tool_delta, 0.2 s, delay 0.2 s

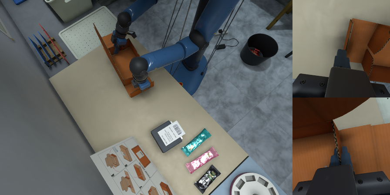R -239 834 609, -41 89 -22, -48 0 88, 7. L -58 763 319, 0 100 0, -48 0 88, 0. Base. Camera 1617, -5 94 33, 100 5 0

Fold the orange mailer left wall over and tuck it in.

R493501509500501500494 L501433550466500500501 B500500500
